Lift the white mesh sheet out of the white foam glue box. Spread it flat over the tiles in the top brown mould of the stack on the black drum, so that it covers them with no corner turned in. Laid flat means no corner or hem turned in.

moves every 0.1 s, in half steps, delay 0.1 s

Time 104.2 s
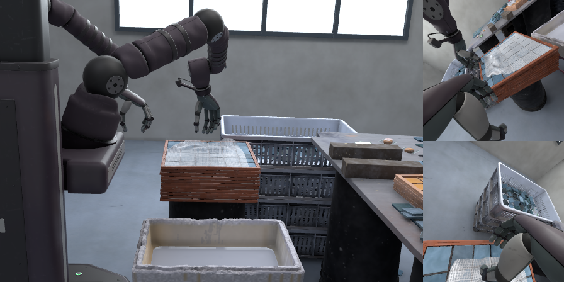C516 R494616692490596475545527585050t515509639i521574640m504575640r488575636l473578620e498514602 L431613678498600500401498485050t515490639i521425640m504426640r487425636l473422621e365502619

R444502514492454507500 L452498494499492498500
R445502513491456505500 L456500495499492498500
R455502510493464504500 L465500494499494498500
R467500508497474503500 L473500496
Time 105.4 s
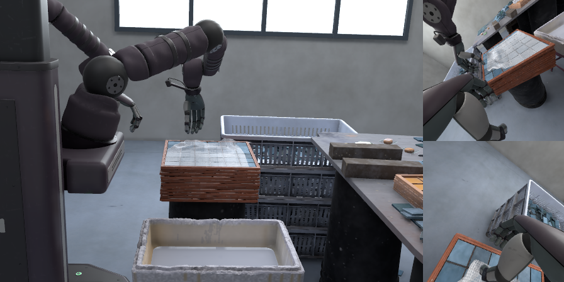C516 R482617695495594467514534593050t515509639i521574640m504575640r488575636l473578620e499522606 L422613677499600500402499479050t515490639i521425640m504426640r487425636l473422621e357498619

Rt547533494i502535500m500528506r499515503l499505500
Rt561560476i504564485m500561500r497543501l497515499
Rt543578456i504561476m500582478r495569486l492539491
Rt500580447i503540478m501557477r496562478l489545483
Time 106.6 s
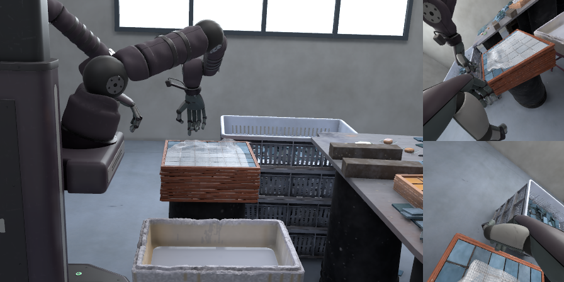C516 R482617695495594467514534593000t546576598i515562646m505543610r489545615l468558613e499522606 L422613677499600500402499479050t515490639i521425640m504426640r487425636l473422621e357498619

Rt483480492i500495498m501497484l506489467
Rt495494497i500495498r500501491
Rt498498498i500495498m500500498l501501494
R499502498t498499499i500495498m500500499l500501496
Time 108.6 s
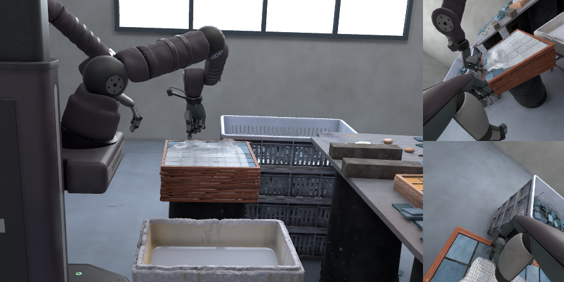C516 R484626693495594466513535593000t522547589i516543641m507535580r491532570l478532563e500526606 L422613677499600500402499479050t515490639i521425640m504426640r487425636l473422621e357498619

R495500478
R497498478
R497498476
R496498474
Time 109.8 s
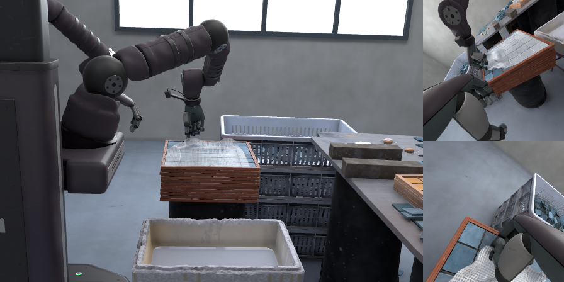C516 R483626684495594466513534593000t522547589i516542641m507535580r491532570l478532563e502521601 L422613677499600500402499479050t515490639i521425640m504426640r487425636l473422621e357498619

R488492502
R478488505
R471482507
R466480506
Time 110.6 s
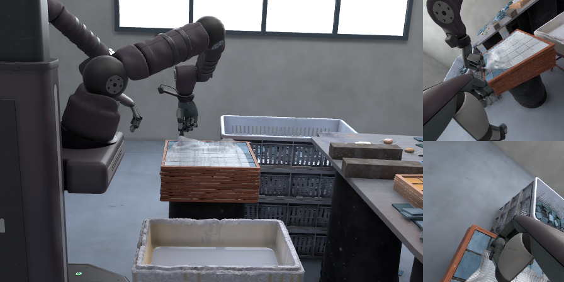C516 R475622686495594466513534593000t522547589i516542641m507535580r491532570l478532563e500519603 L422613677499600500402499479050t515490639i521425640m504426640r487425636l473422621e357498619

R462482512
R459484515
R458488520
R456490520
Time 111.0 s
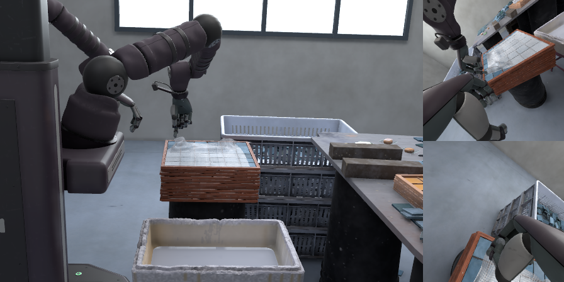C516 R469620689495594466513535593000t522547589i516542641m507535580r491532570l478532563e497518605 L422613677499600500402499479050t515490639i521425640m504426640r487425636l473422621e357498619

R457490522
R459488528
R464488532
R472488532
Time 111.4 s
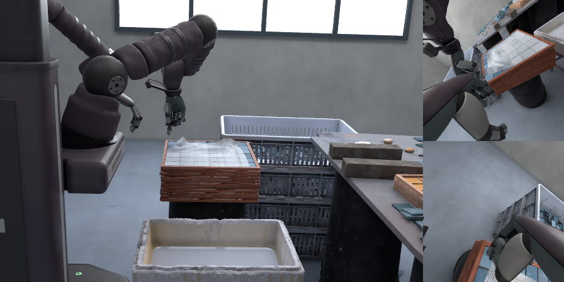C516 R463619693495594466513535593000t522547589i516542641m507535580r491532570l478532563e494518609 L422613677499600500402499479050t515490639i521425640m504426640r487425636l473422621e357498619

R479490528
R487492519
hold
hold
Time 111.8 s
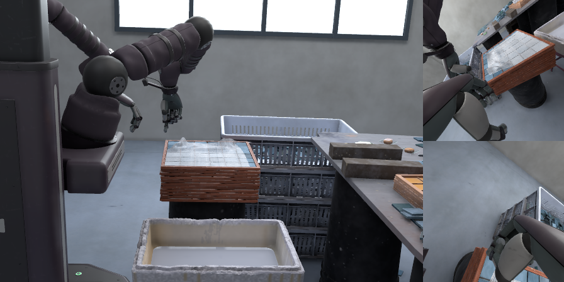C516 R460617697495594466513535593000t522547589i516542641m507535580r491532570l478532563e491520613 L422613677499600500402499479050t515490639i521425640m504426640r487425636l473422621e357498619

hold
R499496498
hold
Ri500501500
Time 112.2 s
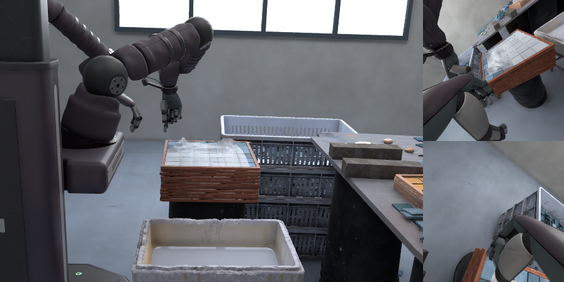C516 R460617697495594466513535593000t522547589i516542641m507535580r491532570l478532563e491520613 L422613677499600500402499479050t515490639i521425640m504426640r487425636l473422621e357498619

Rt500499509i499509503m500500504r500500501
Rt498490532i499530505m499504522r500499515l500497506
Rt496461549i501551503m497534551r498514545l498499533
Rt494434538i505552498m496560553r497549561l493529558
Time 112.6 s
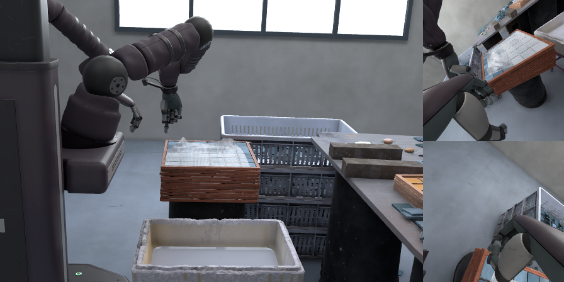C516 R460617697495594466513535593000t521543611i515562645m506536595r491531580l478529567e491520613 L422613677499600500402499479050t515490639i521425640m504426640r487425636l473422621e357498619

Rt496443517i506536496m499566534r497575547l491571550
Rt498466498i504518495r499554520l494573523
Rt499488496i502507498m501519500l500544499
Rr500512499l503516494
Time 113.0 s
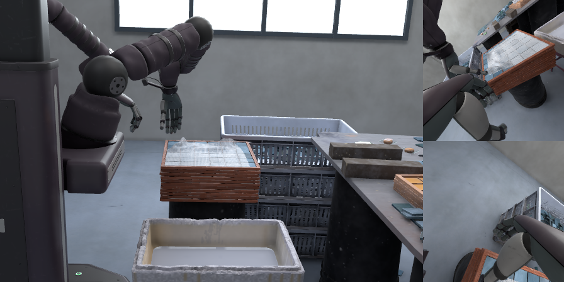C516 R460617697495594466513535593113t516479639i521608641m504605641r488600637l469598624e491520613 L422613677499600500402499479050t515490639i521425640m504426640r487425636l473422621e357498619

Rt500498499l503509496
Rm500501500
Rr500502499
hold
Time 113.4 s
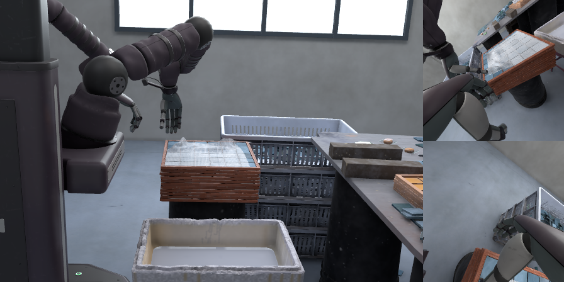C516 R460617697495594466513535593114t515476637i521610641m504609640r488610636l472608620e491520613 L422613677499600500402499479050t515490639i521425640m504426640r487425636l473422621e357498619

hold
hold
Rl500502499
hold
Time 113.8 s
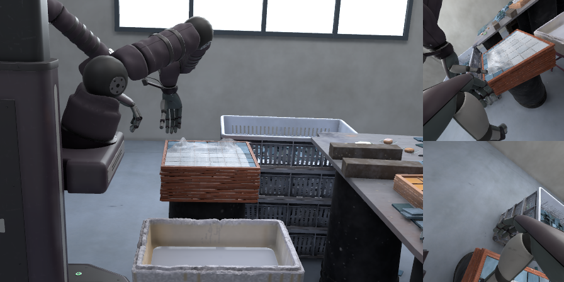C516 R460617697495594466513535593114t515476637i521610641m504609640r488610636l472609619e491520613 L422613677499600500402499479050t515490639i521425640m504426640r487425636l473422621e357498619

Rl500502499
hold
hold
hold
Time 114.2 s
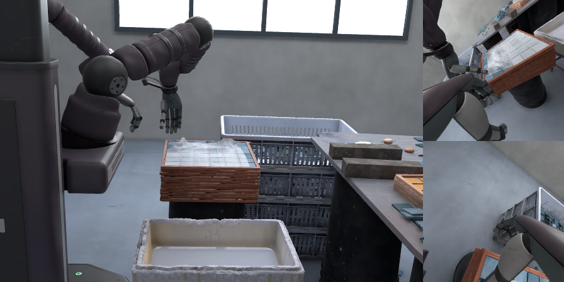C516 R460617697495594466513535593114t515476637i521610641m504609640r488610636l472611618e491520613 L422613677499600500402499479050t515490639i521425640m504426640r487425636l473422621e357498619

hold
hold
hold
hold
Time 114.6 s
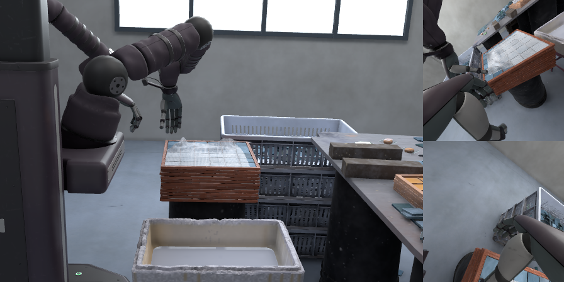C516 R460617697495594466513535593114t515476637i521610641m504609640r488610636l472611618e491520613 L422613677499600500402499479050t515490639i521425640m504426640r487425636l473422621e357498619

hold
hold
hold
hold
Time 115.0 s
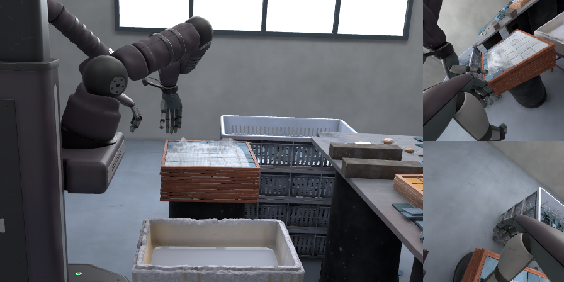C516 R460617697495594466513535593114t515476637i521610641m504609640r488610636l472611618e491520613 L422613677499600500402499479050t515490639i521425640m504426640r487425636l473422621e357498619

hold
hold
hold
R507496496502506499500t500517502i500489500m500489500r500489500l500492503 L502498499
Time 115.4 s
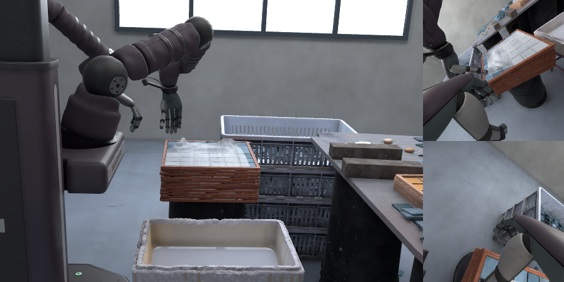C516 R460617697495594466513535593114t515476637i521610641m504609640r488610636l472611618e491520613 L422613677499600500402499479050t515490639i521425640m504426640r487425636l473422621e357498619

R517496495502512499500t500519502i500488500m500488500r500488500l500489502 L508498499
R534492489503524497500t500516502i500489500m500488500r500488500l500489501 L517498501
R548490487505534494500t500511500i500489500m500488500r500488500l500489500 L525498500500502500500
R562486482506542492500t500505500i500488500m500488500r500488500l500488500 L532498502
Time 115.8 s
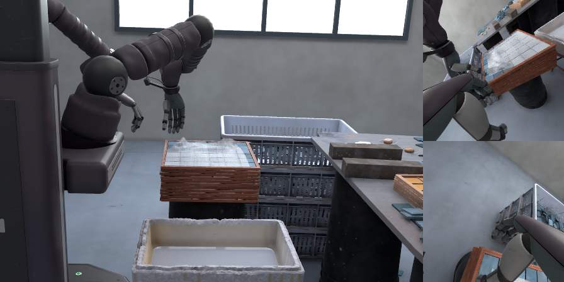C516 R463617696493594467520534592087t515494640i521597641m504596640r488597636l472598621e491519612 L423613677499600500402499479050t515490639i521425640m504426640r487425636l473422621e358498619

R567486481508546491500t500504500i500489500m500488500r500488500l500488500 L538496501501502502500
R571484478508548491500t500504500i500495500m500495500r500495500l500496500 L539496502501502502500
R572484477508550491500i500495500m500496500r500496500l500497500 L540496502501502502500
R571484479508550491500i500498500m500499500 L540498502501502502500
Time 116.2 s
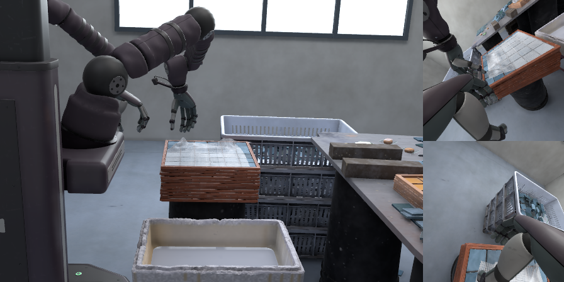C516 R473615694490596473544529585068t515501640i521585641m504584640r488584636l472587621e492513609 L429613678498600500402498480050t515490639i521425640m504426640r487425636l473422621e362500618

R571486479508550491500t500512500i500493499m500496499 L542500501e544520494
R571490479508550491500t500503501i500497500m500498500 L547500502501502502500
R571494478508550491500t500512500i500492499m500495500 L556500503501502502500
R572500477508548491500t500493500i500502501m500501501 L564502505499504503500
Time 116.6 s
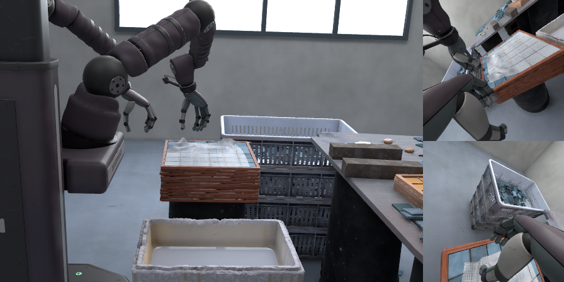C516 R485614691488597480567523571057t515508640i521579640m504581640r488583636l472585621e491508605 L436613678497600500402497481050t515490639i521425640m504426640r487425636l473422621e368502618

R571502478508548491500i500503500 L569504505499504504500
R571504478508548491500 L573506506
R571504478507550489500 L573506506501502504500
R569504478508550491500 L575506504501504502500
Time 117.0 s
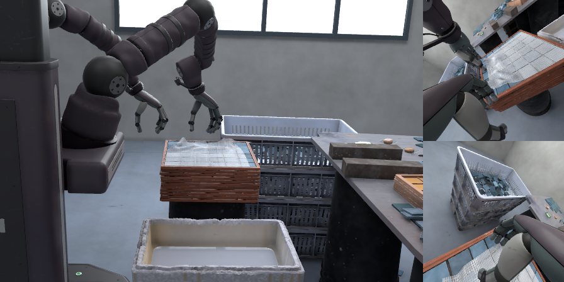C516 R496614688487598488584517551064t515503640i521581641m504582641r488583636l472585621e491506604 L447614680495600499402495483050t515490639i521425640m504426640r487425636l473422621e377508617

R569506480506550492500 L575504505501504502500
R571506479506550492500 L577504505501504502500
R569506480506548492500 L575506505501504504500
R563510480506544492500 L568510503
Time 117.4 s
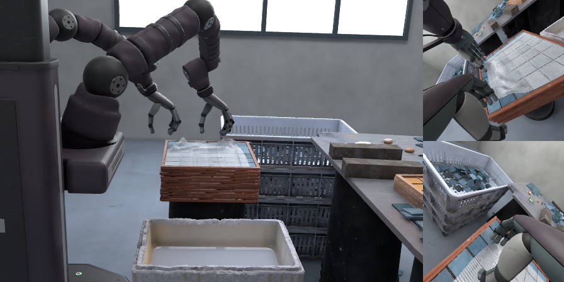C516 R508616686489599494596512527064t515502640i521581640m504582641r488583636l472585621e491506604 L459615681493600499401493485050t515490639i521425640m504426640r487425636l473422621e386518615

R553516483506538492500 L558518503501502502500
R538530486505528494500 L540528502
R522538491503518495500 L523538501
R509540495 L510540499
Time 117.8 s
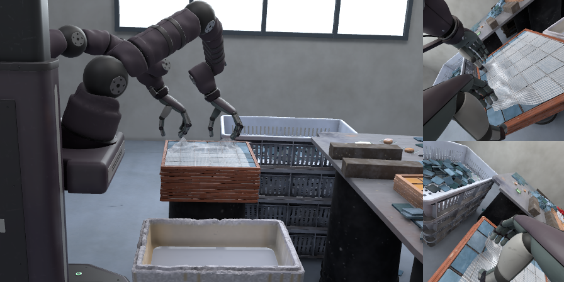C516 R516619684492600499599508507064t515502640i521581640m504582641r488583636l472585621e492509606 L468619682492600499401492486050t515490639i521425640m504426640r487425636l473422621e393530614

R503538497 L502538499500500500500
R500526500 L499528498
R499518498 L499518498
R497508499
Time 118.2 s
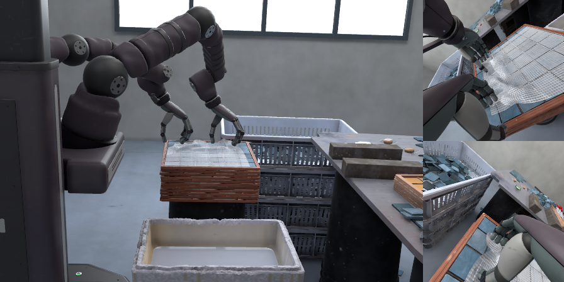C516 R517625684493600500600507505064t515502640i521581640m504582641r488583636l472585621e492512608 L469625682491600499401491487050t515490639i521425640m504426640r487425636l473422621e394536614

hold
L497502499i500500501
hold
hold
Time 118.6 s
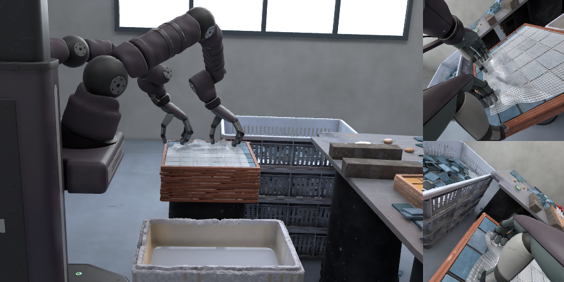C516 R517625684494600500600506505064t515502640i521581640m504581640r488582636l472585621e492513609 L469625682492600499401492487049t515490639i521426640m504426640r487425636l473422621e395537614

R499502498
R500502500 L494500500
R505500503 L490500501
R509500508i500501501 L485500505i500498501
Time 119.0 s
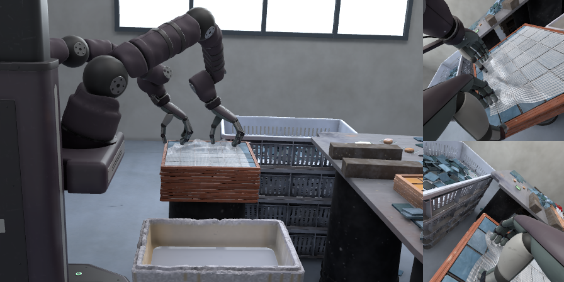C516 R517626684494600500600506505063t515502640i521581640m504581640r488582636l472585621e492513609 L469625682492600499401492487049t515490639i521426640m504426640r487425636l473422621e394537615

R513500508 L481500506
R516500510 L479500507
R516502512m500502500 L479502507
R516500512 L479502507
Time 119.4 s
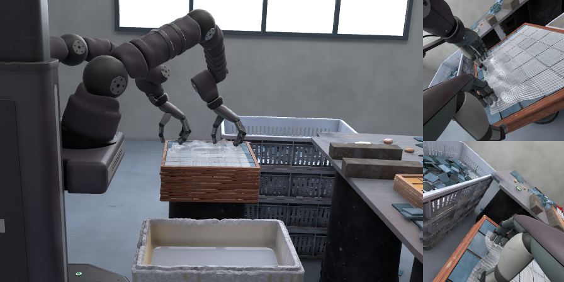C516 R519625686494600500600506505063t515502640i521579641m504581640r488582636l472585621e492515609 L467625683492600499401492487050t515490639i521424641m504426640r487425636l473422621e393536615

R518500511i501504500 L479502507
R518500511i501506501 L477502507i500501500
R516500512 L479502507
R513502508 L481502506
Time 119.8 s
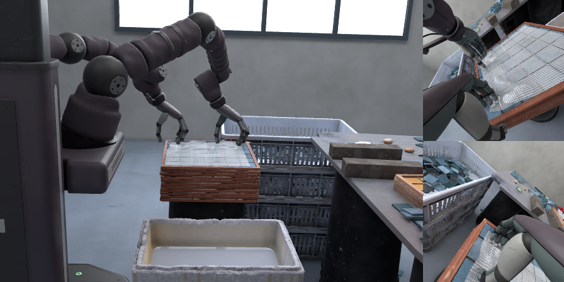C516 R522625688494600500600506505064t515502640i521580641m504582640r488582636l472585621e492517610 L464625685492600499401492487050t515490639i521424641m504426640r487425636l473422621e392535617

R508502506i500504500m500499500 L486502502i499502499
hold
L492502501
Ri501506501 Li500502500
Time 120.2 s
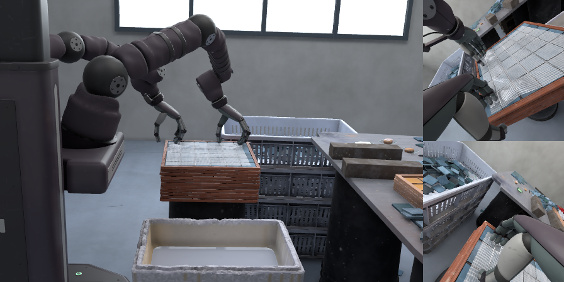C516 R524626689494600500600506505063t515502640i521580640m504581640r488582636l472585621e493518610 L463625685492600499401492487050t515490639i521425640m504426640r487425636l473422621e391534617

R501500497 Li500502500
Ri501506501
Li500503500
R501494497i501507501 L496492499
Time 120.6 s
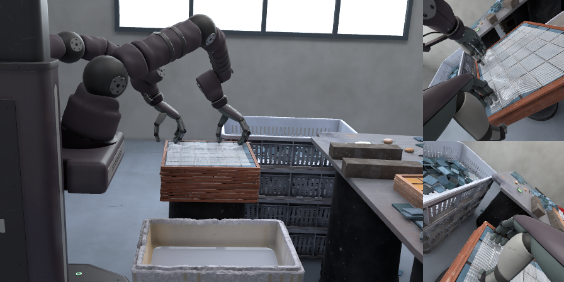C516 R524625689494600500600506505064t515502640i521580640m504581640r488582636l472585621e493518611 L462625685492600499401492486050t515490639i521425640m504426640r487425636l473422621e390534617

R501484497 L497484497
R499470498 L497470497
R497458499i500500499 L499458496i500499500
R497456499i499496499 L497458497i500498500
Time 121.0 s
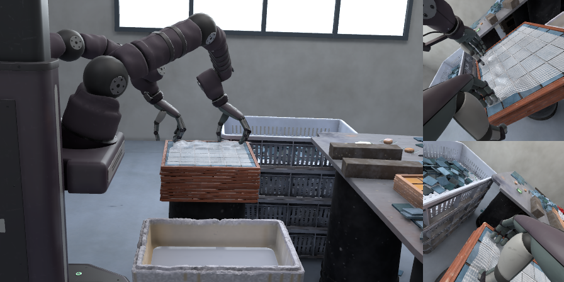C516 R524623689493600500600507505067t515502640i522587641m504582640r488582636l472585621e493517610 L462623685492600499401492487048t515490639i521428640m504426640r487425636l473422621e390533617

R499464496i499495499 L497464499
R499476498 L497476499
R499486498i500498500
hold
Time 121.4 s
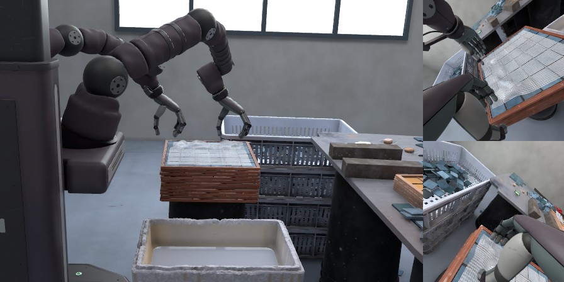C516 R524618689493600500600507505065t515502640i521582640m504582640r488582636l472585621e492514608 L462618685492600499401492487049t515490639i521426640m504426640r487425636l473422621e390529617

hold
hold
R496502487 L506502486
R493508477 L514508472
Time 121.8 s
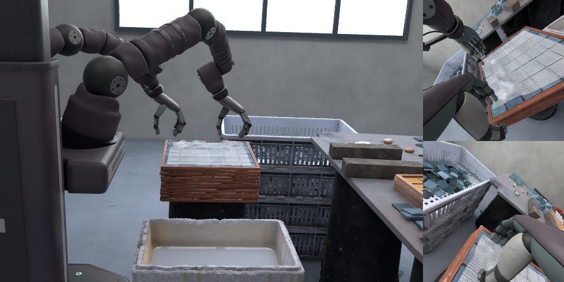C516 R524618689493600500600507505064t515502640i521581640m504582640r488582636l472585621e492514608 L462618685492600499401491487049t515490639i521426640m504426640r487425636l473422621e390529617

R492516469 L521516462
R492522469 L523524461
R495528477 L516530472
R495532485 L507534483
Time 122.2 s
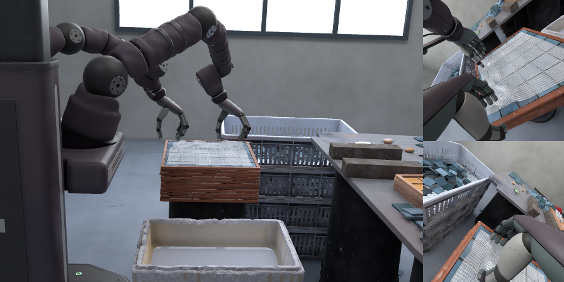C516 R523621685493600500600507505064t515502640i521581640m504582640r488582636l472585621e493512607 L465620680492600499401491487049t515490639i521426640m504426640r487425636l473422621e391527615

R498528494 L502528493
R497522497 L499520496
R500510500 L493512498
R502504499 L487504500
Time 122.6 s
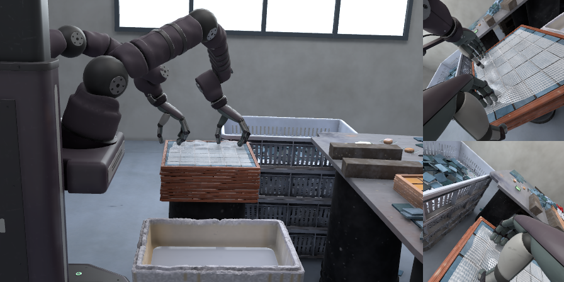C516 R523625684493600499600507505064t515502640i521581640m504582640r488582636l472585621e493514607 L466625679492600499401491486049t515490639i521426640m504426640r487425636l473422621e392530615

L484500501
R504500501 L482500502
L484500501
Ri500501501 L487500500i500500501
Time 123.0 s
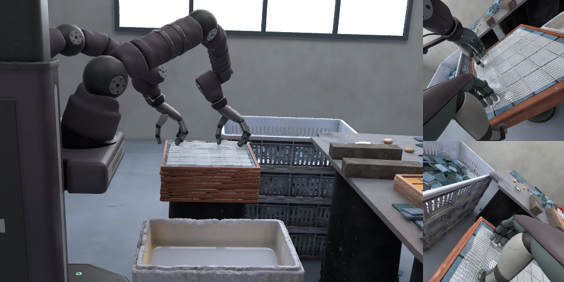C516 R523625684493600500600507505064t515502640i521580640m504581640r488582636l472585621e494515608 L464625679492600499401492487050t515490639i521425640m504426640r487425636l473422621e391529615

R501500497501500502500i500502501
Li500501501
R499496498 L497498497
R499492498 L497494499e508502491
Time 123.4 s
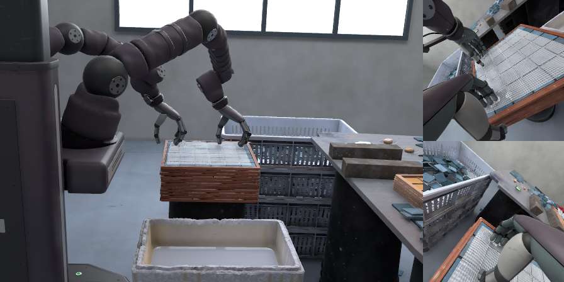C516 R524625684493600500600507505063t515502640i521580641m504581640r488582636l472585621e494515608 L463625680492600499401492486050t515490639i521425641m504426640r487425636l473422621e390528616

R499486498i500503500 L497488499
R499480498i500503500 L497482499i501502499
R497470499i500501500 L497470499i500501499
R497464499i500499500 L497464499i500500499
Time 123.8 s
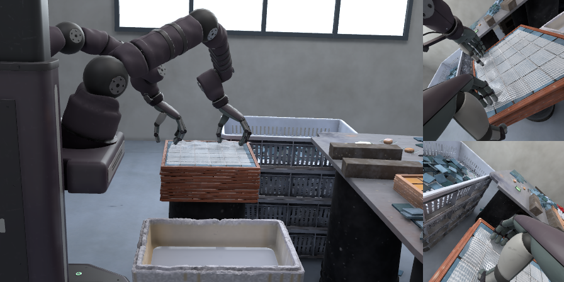C516 R524624684493600500600507505065t515502640i521583641m504581640r488582636l472585621e494514607 L463624680492600499401492487049t515490639i521426641m504426640r487425636l473422621e391527615

R499470498 L499470498i500499500
hold
R499492498
hold
